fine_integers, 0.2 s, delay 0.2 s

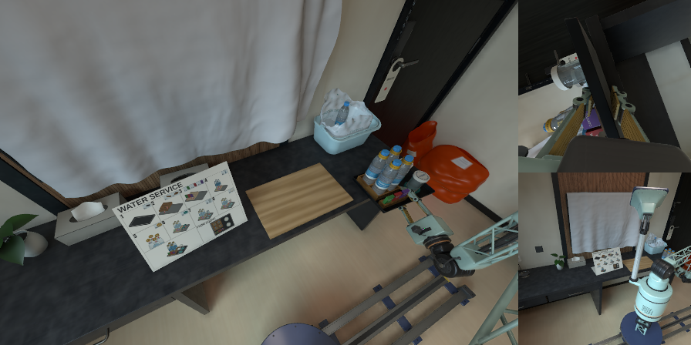R 863 -104 13, 84 55 -4, -29 37 -88, 33. Base. Camera 50 245 819, 58 30 -76, 46 -89 0
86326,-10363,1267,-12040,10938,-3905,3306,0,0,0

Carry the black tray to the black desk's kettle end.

86351,-10360,2966,-11567,10828,-3580,3056,1,2,5
